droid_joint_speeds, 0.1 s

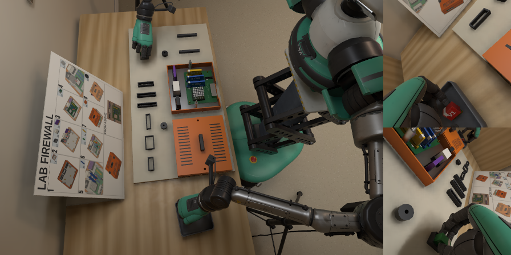R joints 87 45 -93 62 126 -55 -95, 631 -231 41, 30 0 -95, -1 100 0, 8, tips 15 36 124, 24 59 125, 7 59 125, -10 40 61, -21 40 55. L joints 105 77 -116 103 63 -53 35, 503 408 33, -18 17 -97, -98 -2 18, 20, tips 15 -22 125, 15 -72 126, 6 -43 71, -10 -40 64, -21 -39 56. Torso joints 233. Base. Camera 545 455 850, -8 -38 -92, -99 13 4

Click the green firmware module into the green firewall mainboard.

[0.05, 0.02, 0.01, 0.04, -0.02, -0.03, 0.06, 1.00, 0.000, 0.000, 0.000, 0.000, 0.000, 0.000, 0.000, 0.000, 0.000, 0.000, 0.001, -0.011, -0.005, -0.002, -0.016, 0.07, 0.05, 0.07, 0.05, 0.07, -0.12, -0.08, 0.79, 0.000, 0.000, 0.000, 0.000, 0.000, 0.000, -0.005, 0.011, 0.021, 0.000, 0.000, 0.000, -0.001, 0.000, 0.011, 0.000, 0.000, 0.000, 0.00]
